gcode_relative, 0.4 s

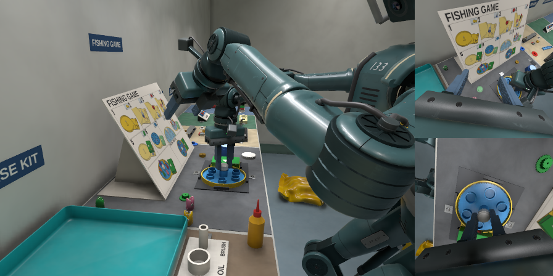R 480 52 49, 0 0 -100, 73 69 0, 26. L 532 225 243, 63 -38 -67, -52 -85 -1, 66. Base. Camera 253 786 374, 34 -89 -30, -93 -36 1

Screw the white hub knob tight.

T1 G91 G1 X0.0 Y0.0 Z0.0 A-0.5 B0.2 C-45.7 S17.0
